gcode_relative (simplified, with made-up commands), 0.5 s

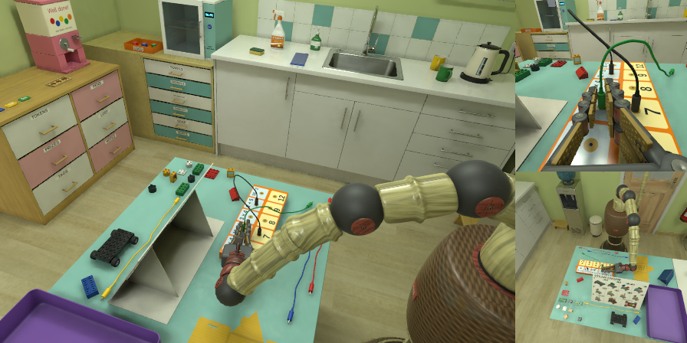R 758 -26 69, 26 -95 -16, -97 -26 1, 12. Base. Camera 486 689 887, 25 -76 -60, -93 -36 6

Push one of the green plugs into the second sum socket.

G91 G1 X1.0 Y1.3 Z6.1 A-0.1 B0.2 C0.1 S23.2
